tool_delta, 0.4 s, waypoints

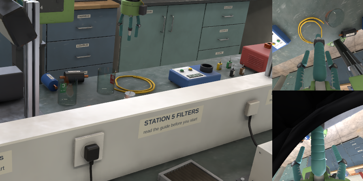R -398 415 1383, 0 100 0, -83 0 -56, 102. L 18 489 1646, 0 100 0, -83 0 -56, 60. Camera 709, 4 41 91, 100 -10 0

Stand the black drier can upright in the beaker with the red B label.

R500500500 L405595603500500521468
